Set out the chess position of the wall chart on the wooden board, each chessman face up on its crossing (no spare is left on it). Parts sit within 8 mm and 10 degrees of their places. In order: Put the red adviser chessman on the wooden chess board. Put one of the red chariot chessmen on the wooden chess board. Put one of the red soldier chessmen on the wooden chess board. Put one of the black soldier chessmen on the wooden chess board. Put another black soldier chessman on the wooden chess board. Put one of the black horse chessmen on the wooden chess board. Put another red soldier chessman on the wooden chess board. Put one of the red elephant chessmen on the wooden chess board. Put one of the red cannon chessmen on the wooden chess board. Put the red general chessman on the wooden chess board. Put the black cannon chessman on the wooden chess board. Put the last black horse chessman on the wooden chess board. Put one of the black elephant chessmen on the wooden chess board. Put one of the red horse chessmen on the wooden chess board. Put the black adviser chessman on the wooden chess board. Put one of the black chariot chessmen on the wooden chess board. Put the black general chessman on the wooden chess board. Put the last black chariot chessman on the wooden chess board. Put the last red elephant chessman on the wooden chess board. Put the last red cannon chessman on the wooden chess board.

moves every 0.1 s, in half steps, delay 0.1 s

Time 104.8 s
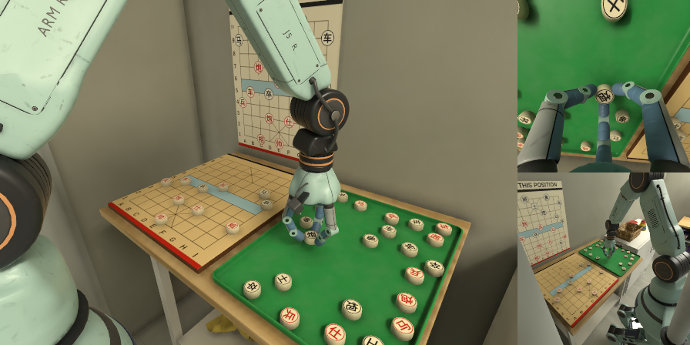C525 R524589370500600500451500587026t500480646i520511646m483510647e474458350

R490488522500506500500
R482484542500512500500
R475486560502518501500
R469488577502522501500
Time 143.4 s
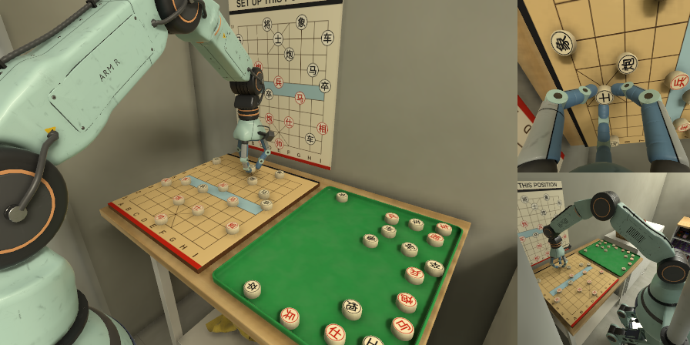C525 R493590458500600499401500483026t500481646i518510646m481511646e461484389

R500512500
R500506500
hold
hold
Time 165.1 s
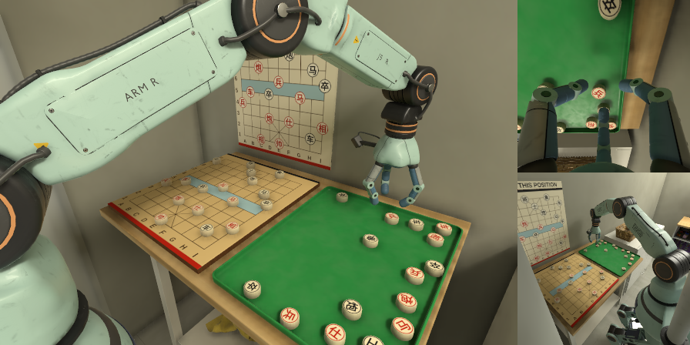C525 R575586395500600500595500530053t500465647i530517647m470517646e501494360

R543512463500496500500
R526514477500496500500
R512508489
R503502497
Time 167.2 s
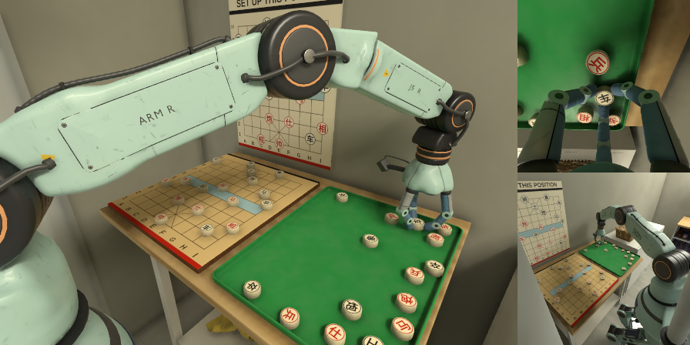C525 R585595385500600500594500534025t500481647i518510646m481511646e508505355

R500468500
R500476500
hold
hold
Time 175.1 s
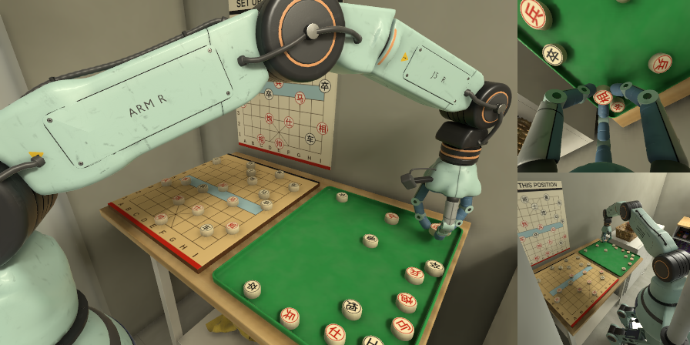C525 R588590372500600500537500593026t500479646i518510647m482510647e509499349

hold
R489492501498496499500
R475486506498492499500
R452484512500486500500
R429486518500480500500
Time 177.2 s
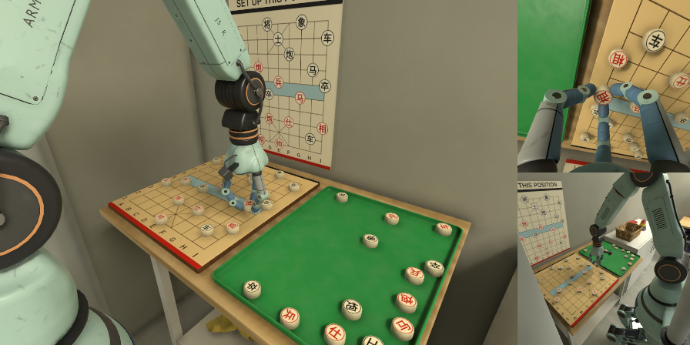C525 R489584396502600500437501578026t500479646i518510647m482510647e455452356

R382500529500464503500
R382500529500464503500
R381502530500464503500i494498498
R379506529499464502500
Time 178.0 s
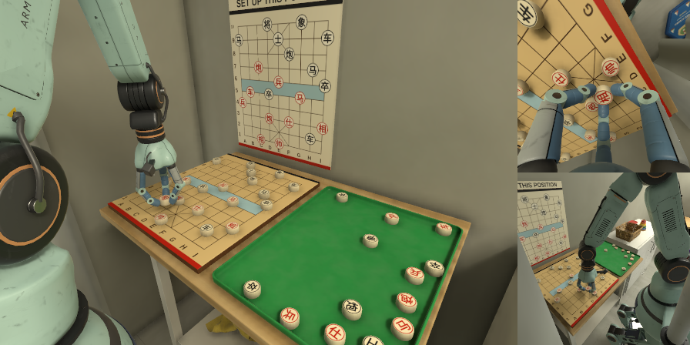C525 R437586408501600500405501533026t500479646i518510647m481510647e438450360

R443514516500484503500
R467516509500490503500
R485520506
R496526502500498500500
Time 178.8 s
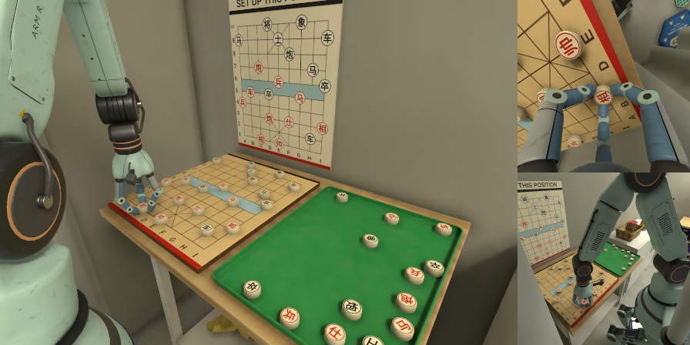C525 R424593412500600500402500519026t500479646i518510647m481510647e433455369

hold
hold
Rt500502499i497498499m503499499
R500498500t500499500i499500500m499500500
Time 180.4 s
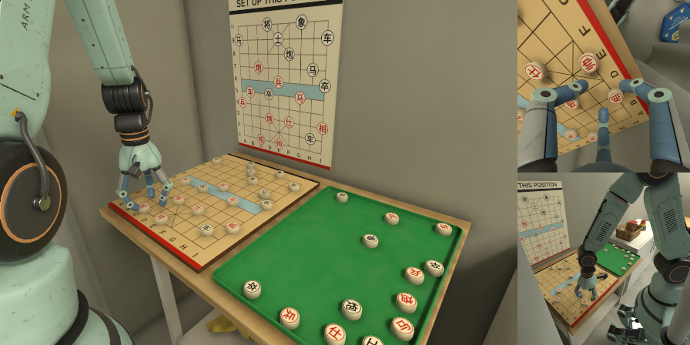C525 R433586406500600501405500531053t500466646i530518647m470517647e437450360

R600494442498540499500
R604494440498542499500
R604496440498542499500
R606500439498542499500
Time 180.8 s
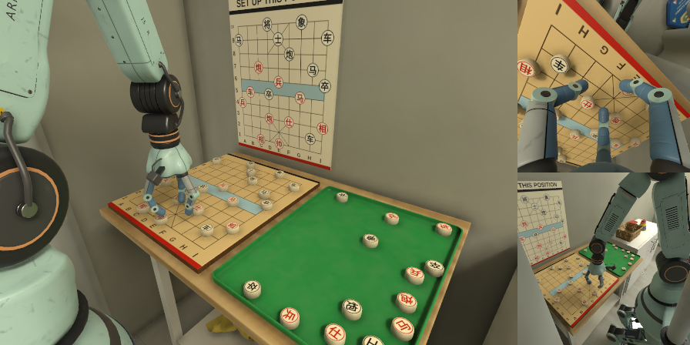C525 R453585394500600501418499557053t500466646i530518647m470517647e443447352

R604502440498542499500
R607500440498542499500
R608500438498542499500
R604500440500542497500
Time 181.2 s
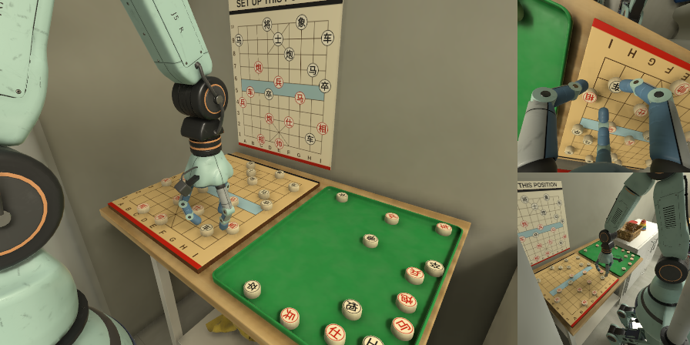C525 R476584381499600501440499580053t500466646i530518647m470517647e449446347

R604502440498542496500
R606502439497542497500
R607500440498542499500
R607500440498542499500
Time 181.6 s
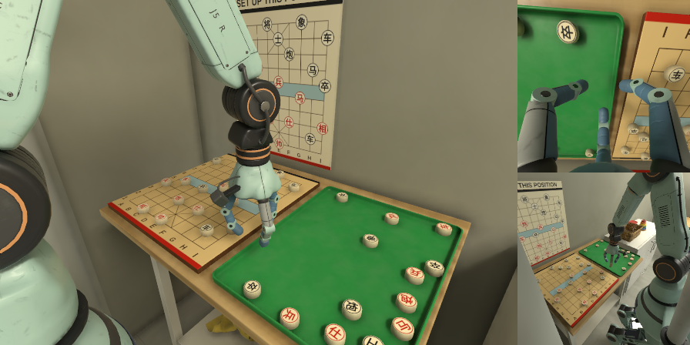C525 R499584368500600501467499595053t500466646i530518647m470517647e458448345

R606502439498542499500
R604502440498542499500
R607504440498542499500
R607506440498542499500
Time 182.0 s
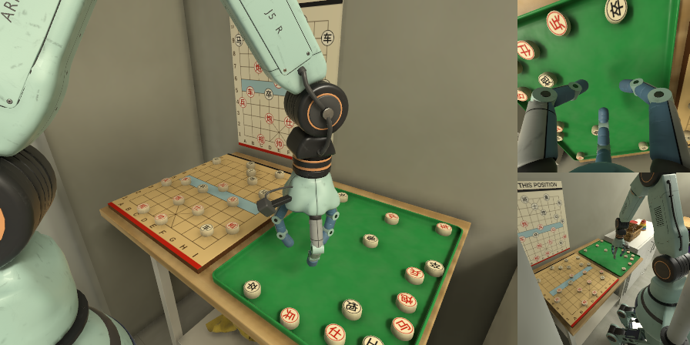C525 R522584354500600501499499600053t500466646i530518647m470517647e470453342

R600508442498540499500
R594510447498536499500
R584510452498534499500
R571512459498528499500
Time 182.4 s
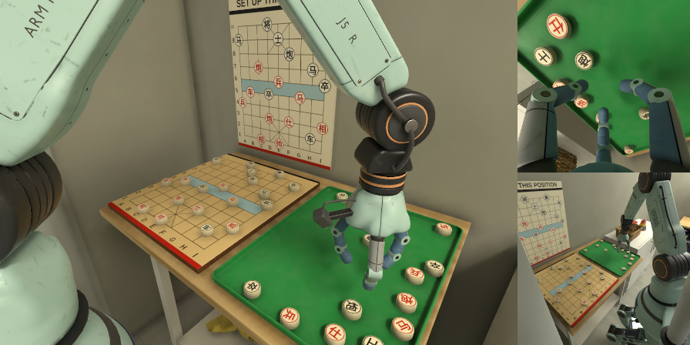C525 R544586341500600500528500596053t500466646i530518647m470517647e483461338

R551512472500520497500
R531512484500512497500
R513508493
R504504498500502500500
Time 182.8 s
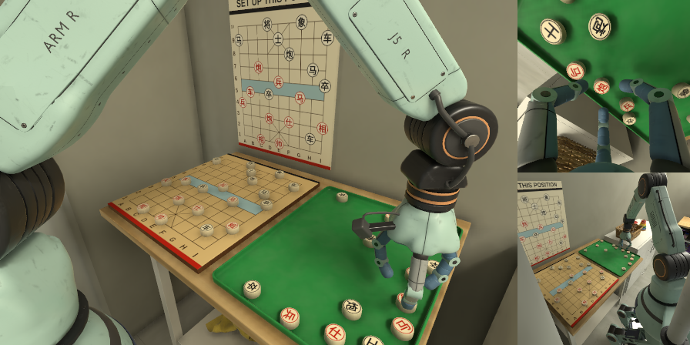C525 R555588335500600500544500590053t500466646i530518647m470517647e491467335

R500500500
hold
hold
hold
R497510500500488500500t500505500i495497500m505497500
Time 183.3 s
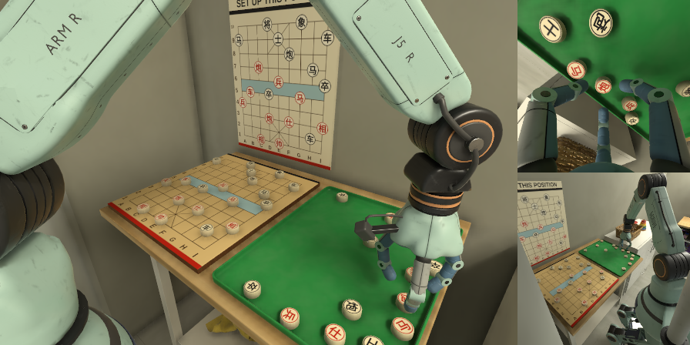C525 R556589334500600500544500590053t500466646i530518647m470517647e492467335

R497520500500478500500
R499526502500484500500t500505500i495497500
R499524502500494500500t500505500i495497500m505497500
R500518500t500505500i495497500m505497500
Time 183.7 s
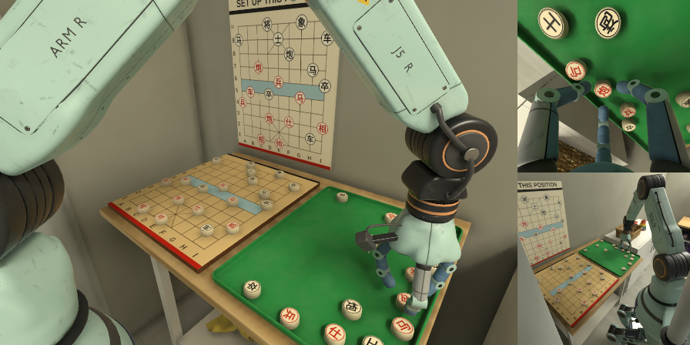C525 R555592334500600500535500594043t500470646i525515647m474515647e493469335

R500514500t500505500i495497500m505497500
R498508499t500505500i495497500m505497500
Rt500505500i495497500m505497500
R500500497t500505500i495497500m505497500
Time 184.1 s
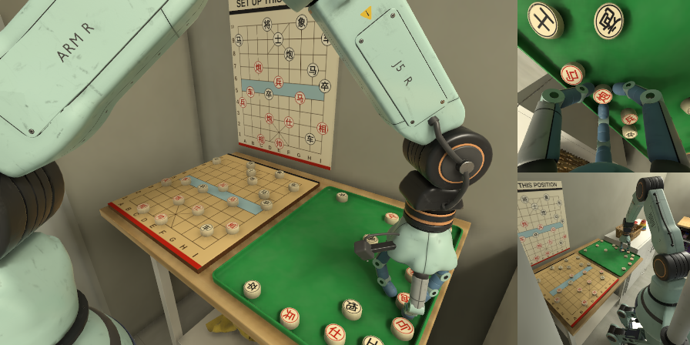C525 R555595334500600500534500594031t500476646i520512647m480511647e495470335

R500500497t500501500i499499499m501499499
Rt500503498i495496497m505497497
Rt500504498i493496496m507496496
R500494500m506497497
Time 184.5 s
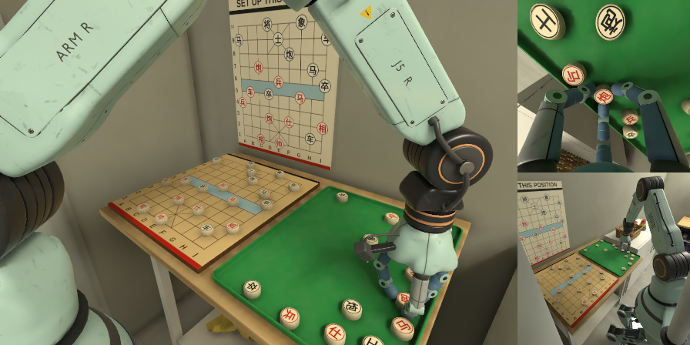C525 R555595334500600500534500594027t500478647i518511647m481510647e495470335

R500484500i494497498
R500474500
R500468500
R500476500
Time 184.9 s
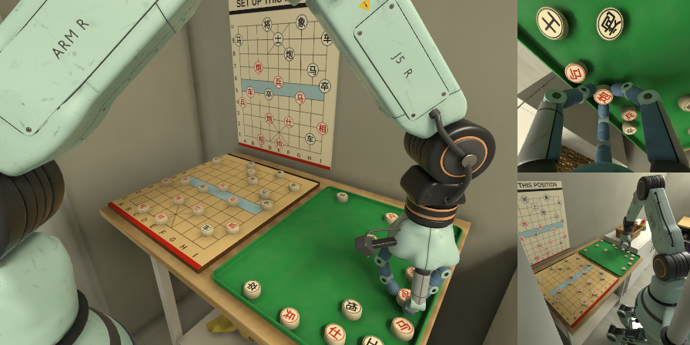C525 R555592334500600500534500594026t500479646i518510647m482510646e493468335

hold
hold
hold
R492494509500494500500
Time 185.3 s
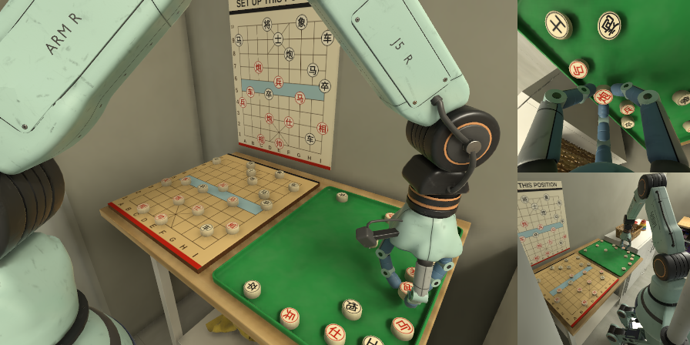C525 R555589334500600500534500594026t500479646i518510647m482510646e492467335

R484488523500486500500
R470484540500474500500
R458486556500462500500
R445488571500452500500
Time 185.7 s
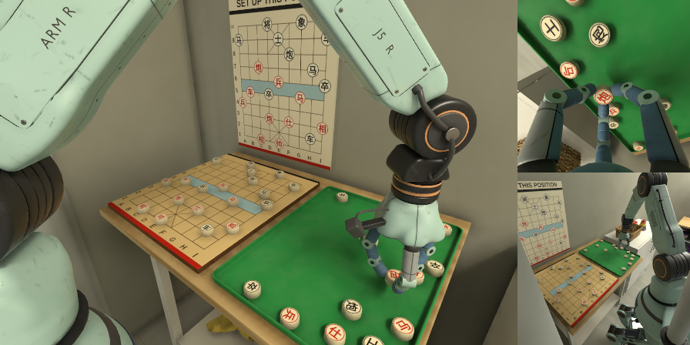C525 R550587340500600500520500598026t500479646i518510647m482510646e488464337

R437490582500446500500
R432492591502440501500
R431494593502438501500
R429496595500436500500
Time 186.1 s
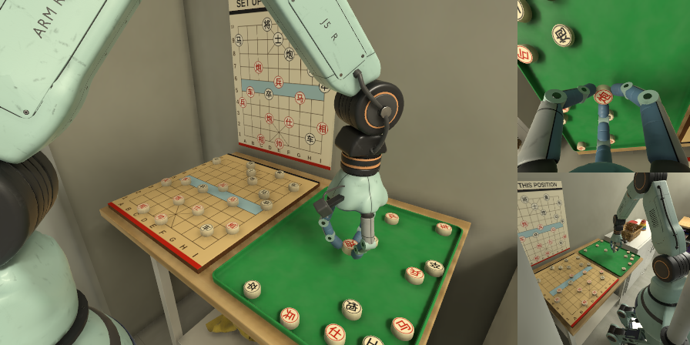C525 R537585359501600500478500598026t500479646i518510647m482510646e479460344

R429498595500436500500
R428500593500436503500
R427500598500436503500
R429500595502438501500m504497498
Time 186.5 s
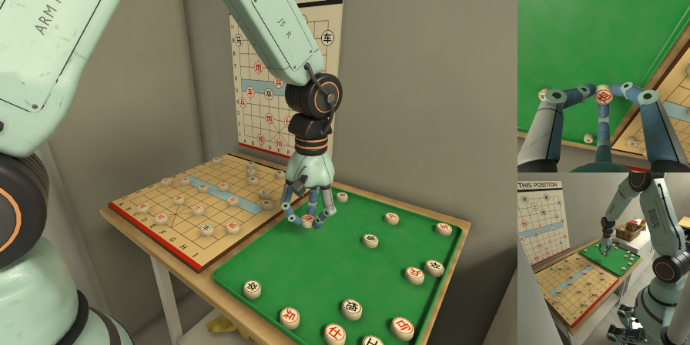C525 R521585380500600499434501575026t500479646i518510647m482510646e471457352

R428500596502436501500
R427500595502436501500
R427500595502436501500
R431500593502438501500
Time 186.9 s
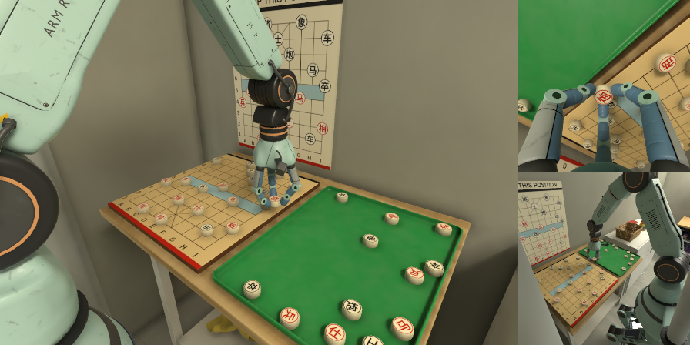C525 R505585401500600499407501536026t500479646i518511647m482510646e464457359

R428500596502436501500
R428500596502436501500
R428500596502436501500
R429502595502438501500
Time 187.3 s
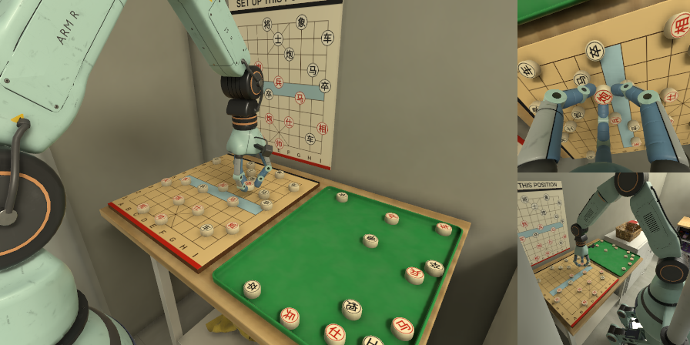C525 R489584422500600499401500488026t500479646i517511647m482510646e459461368

R429506595502438501500
R432508591502440501500
R436508587502442501500
R444510576502448501500
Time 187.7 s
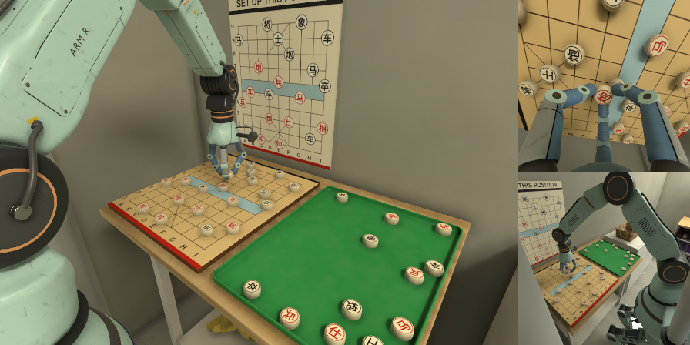C525 R474586443500600499417500444026t500479646i517511647m481510646e453467378

R452512564503458500500
R465512547503470500500
R480514528502482501500
R492522514502490501500
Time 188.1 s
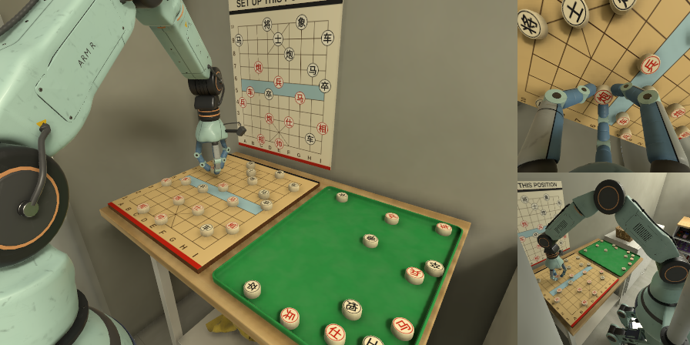C525 R465588455500600500436500423026t500479646i517511647m481510646e449474386

R497526503
R500522500i495496497m505498499
R501512498
R501506498
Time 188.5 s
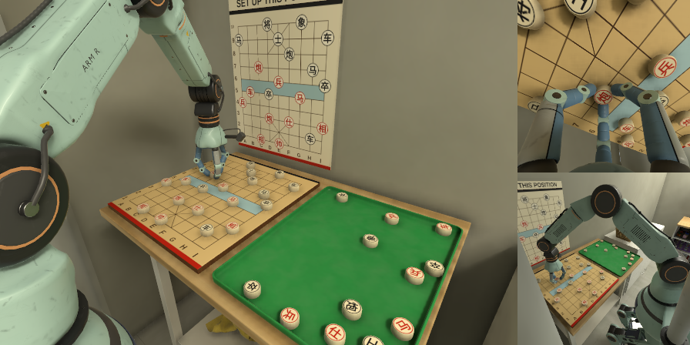C525 R464593456500600500438500421026t500479646i517510647m481510647e449477389

R500502500
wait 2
R500500500i496497499m504498499
Rt500501500i499499500m501499500
R500500500t500499500i501501500m499501500
R500498500t500497500i503502500m497502500
R500496500t500495500i504502500m495503500
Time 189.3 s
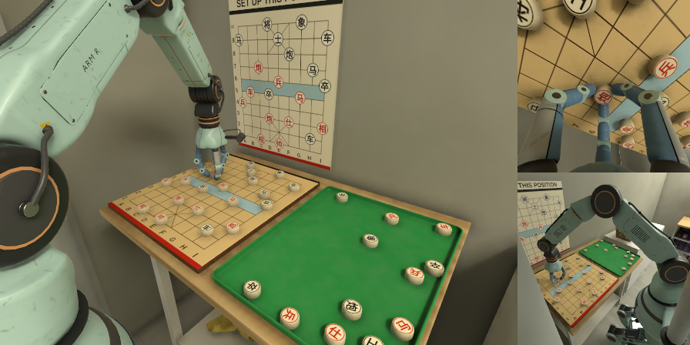C525 R464593456500600500438500421028t500478647i519511647m481511647e449477389

R500492500t500483500i514508500m486508500
R500482500t500479500i519511500m481511500
R501474498
R506478492500504500500
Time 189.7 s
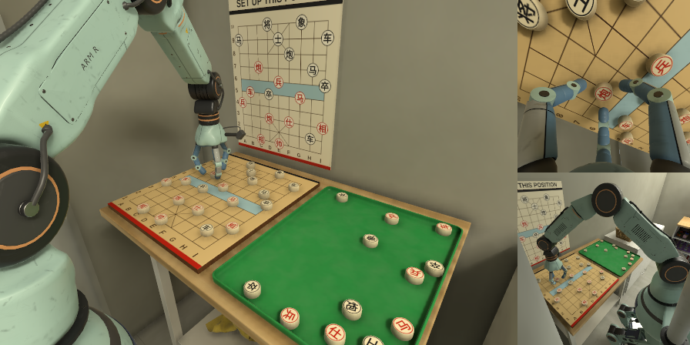C525 R464590456500600500438500421062t500460647i533519647m466519647e449476388

R513488484500508500500
R524484473500512500500
R537478460500518500500
R548472446500524500500
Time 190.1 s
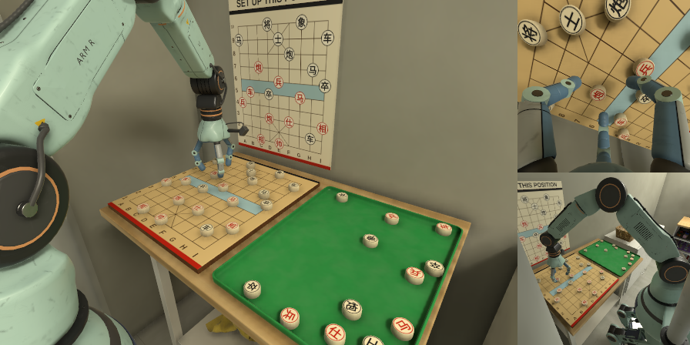C525 R468586452500600501433501426075t500455647i539523647m460523647e450472385

R553468437499528502500
R558466434497530500500
R559468432498530499500
R561468431498530499500
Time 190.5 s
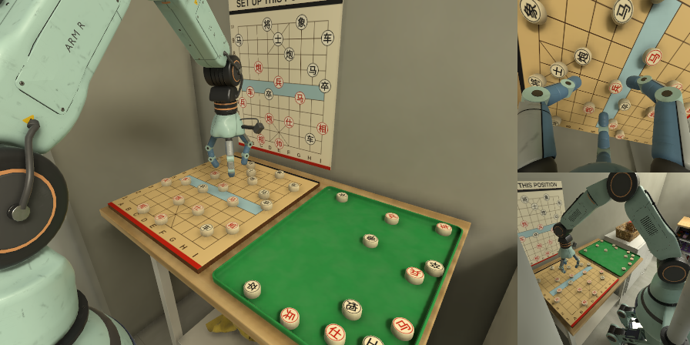C525 R480579438500600500418500442075t500455647i539523647m460523647e454464375

R562468429500532500500
R562470429499532502500
R561472431497530500500
R561472431498530499500
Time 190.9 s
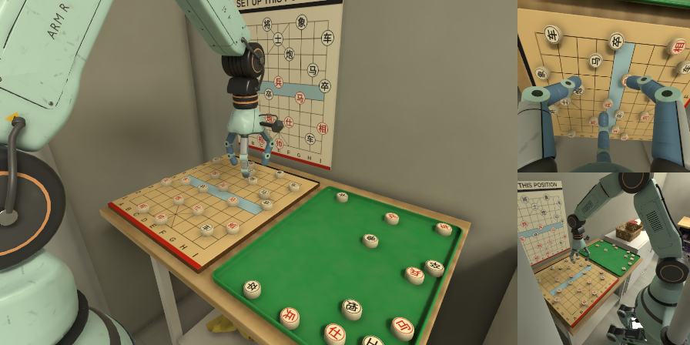C525 R494572422499600501407500463075t500455647i539523647m460523647e456458365

R561474431498532499500
R559476432498532499500
R557480435498528499500
R549486445500524500500
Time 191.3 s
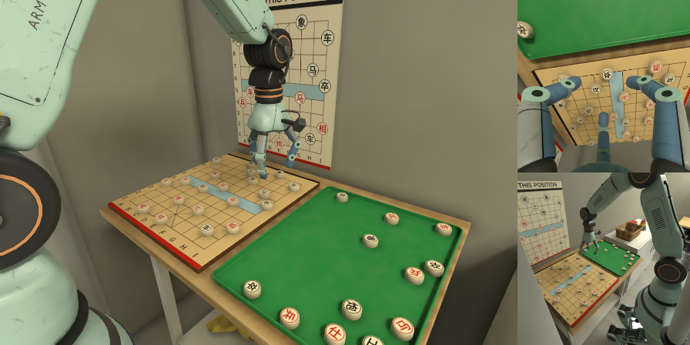C525 R506567407500600501401500486075t500455647i539523647m460523647e458453356

R542490454500522500500
R528494468497514500500
R516498480497508500500
R508500491498504499500
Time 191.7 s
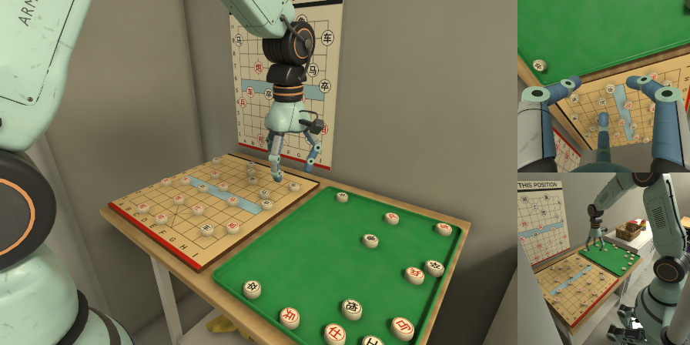C525 R514565398500600500400500499075t500455647i539523647m460523647e460452352

hold
hold
R500500500500500500500
hold
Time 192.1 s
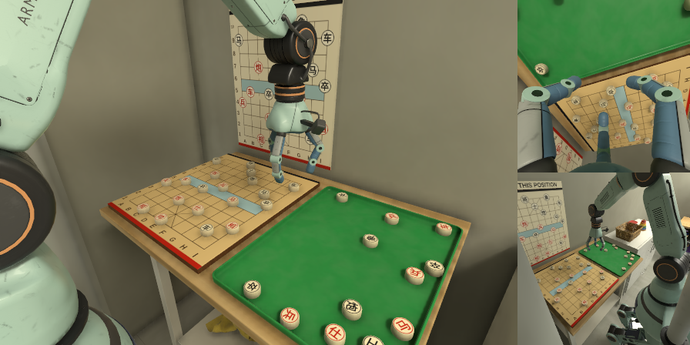C525 R515565397500600500400500501075t500455647i539523647m460523647e460452352

hold
hold
hold
hold
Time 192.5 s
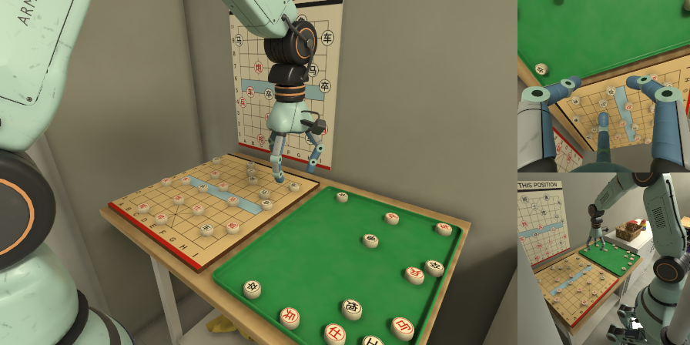C525 R515565397500600500400500501075t500455647i539523647m460523647e460452352

hold
hold
hold
hold
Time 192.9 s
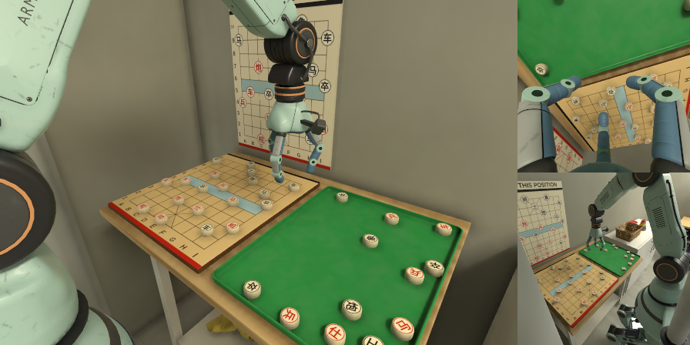C525 R515565397500600500400500501075t500455647i539523647m460523647e460452352

done
